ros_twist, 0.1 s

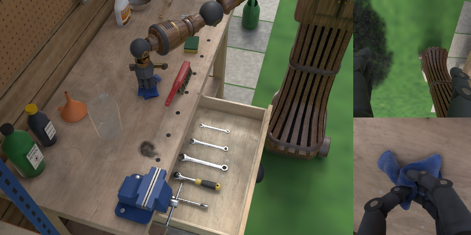R 525 -696 213, -19 -6 -98, 91 35 -20, 3, tips 0 -10 144, 23 1 146, 0 11 147, -23 5 145. L 435 370 454, 0 0 -100, 0 -100 0, 126, tips 0 76 145, 23 -74 147, 0 -74 147, -23 -74 147. Camera 1517 -176 1350, -58 -23 -78, -32 95 -5

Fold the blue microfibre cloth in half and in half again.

right_twist: {linear: {x: 0.027, y: 0.012, z: -0.009}, angular: {x: 0.03, y: -0.11, z: 0.00}}
right_gripper: {position: 0.000}
right_thumb: {thumb_x: 0.000, thumb_y: 0.000, thumb_z: 0.000}
right_index: {index_x: 0.000, index_y: 0.000, index_z: 0.000}
right_middle: {middle_x: 0.000, middle_y: 0.000, middle_z: 0.000}
right_ring: {ring_x: 0.000, ring_y: 0.000, ring_z: 0.000}
left_twist: {linear: {x: 0.000, y: 0.000, z: 0.000}, angular: {x: 0.00, y: 0.00, z: 0.00}}
left_gripper: {position: 0.126}
left_thumb: {thumb_x: 0.000, thumb_y: 0.000, thumb_z: 0.000}
left_index: {index_x: 0.000, index_y: 0.000, index_z: 0.000}
left_middle: {middle_x: 0.000, middle_y: 0.000, middle_z: 0.000}
left_ring: {ring_x: 0.000, ring_y: 0.000, ring_z: 0.000}
